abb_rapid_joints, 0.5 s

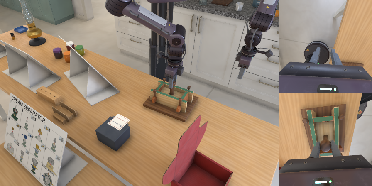R joints 75 9 -116 84 -62 -11 112, 400 -14 939, -1 -2 -100, -81 59 0, 33. L joints 85 63 -122 99 -55 -7 -1, 408 341 971, -1 -1 -100, 81 -58 0, 34. Torso joints 946. Base. Camera 1306 -225 1666, -76 3 -65, 7 100 -4
T_ROB_R: MoveAbsJ [75.5,9.3,-115.8,84.2,-61.8,-11.3,111.6], vmax, fine, tool0;
T_ROB_R: g_MoveTo 32.5;
T_ROB_L: MoveAbsJ [84.8,62.8,-121.5,99.2,-54.5,-7.3,-1.0], vmax, fine, tool0;
T_ROB_L: g_MoveTo 33.6;
Set_torso [946.3];
Set_base [0.0,0.0,0.0];

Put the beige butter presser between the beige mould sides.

T_ROB_R: MoveAbsJ [72.0,7.7,-117.4,79.0,-58.7,-12.0,108.6], vmax, fine, tool0;
T_ROB_R: g_MoveTo 0.0;
T_ROB_L: MoveAbsJ [84.8,62.7,-121.5,99.1,-54.5,-7.2,-1.0], vmax, fine, tool0;
